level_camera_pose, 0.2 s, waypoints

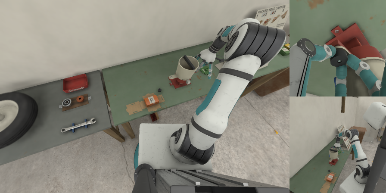R 387 617 579, -27 96 -9, -91 -28 -31, 22, tips 0 -18 145, 105 -34 136, 16 13 146, -5 18 146, -105 -34 136. Base. Camera 1581, 0 88 48, 100 0 0
R597654395473596491409472469022t500500500i500500500m500500500r500500500l500500500 B500500500

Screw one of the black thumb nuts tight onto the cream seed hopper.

R597654394471596493405471488008t500533475i494502504m474477475r511468476l506502504
